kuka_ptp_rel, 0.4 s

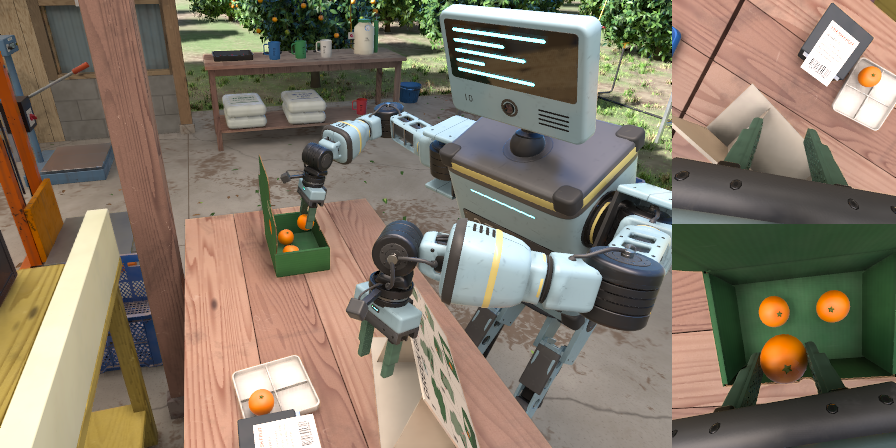R joints 105 107 -89 119 84 -70 26, 336 -551 127, 20 -4 -98, -22 -98 -1, 49. L joints 128 22 -95 76 93 -87 54, 614 119 249, 17 1 -99, 1 -100 -1, 50. Torso joints 416. Base. Camera 1011 561 835, -51 -71 -48, -82 58 0

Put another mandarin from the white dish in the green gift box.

R: PTP_REL {A1 -1.83, A2 2.04, A3 -7.52, A4 -8.22, A5 -0.62, A6 7.56, A7 -3.12}
R: GRIP(47.0)
L: PTP_REL {A1 0.01, A2 -0.06, A3 0.01, A4 -0.12, A5 0.01, A6 -0.02, A7 -0.06}
